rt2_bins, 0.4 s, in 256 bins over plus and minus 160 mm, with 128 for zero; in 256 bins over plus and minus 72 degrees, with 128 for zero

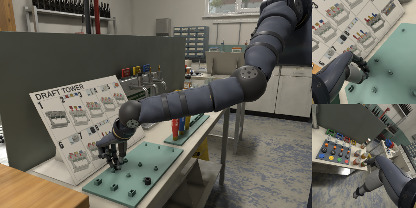R 420 -379 1226, 0 0 -100, 100 0 0, 96, tips 15 -12 123, 21 106 124, 4 106 125, -13 107 122, -28 104 102. L 319 711 849, 0 0 -100, -100 -10 0, 10, tips 15 -34 124, 24 -59 126, 7 -59 126, -10 -40 61, -21 -40 55. Base. Camera -282 1060 1233, 73 -63 -26, -65 -76 0

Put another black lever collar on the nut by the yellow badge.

0 128 128 128 128 128 128 0 128 128 128 128 128 128 128 128 128 128 128 128 128 128 128 128 128 133 128 128 128 255 128 128 128 128 128 128 128 128 128 128 127 125 128 128 126 128 128 128
